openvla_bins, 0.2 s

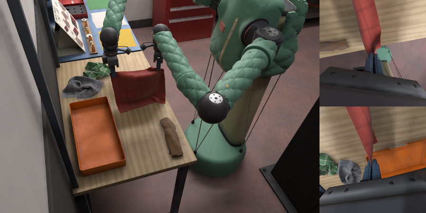R -238 -164 1426, -2 76 65, 31 63 -71, 2. L -7 -206 1483, -5 69 72, 10 -71 69, 3. Base. Camera 2011, 5 -69 -72

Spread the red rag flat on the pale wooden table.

124 128 143 126 128 128 1 124 129 143 128 131 130 13 128 128 128
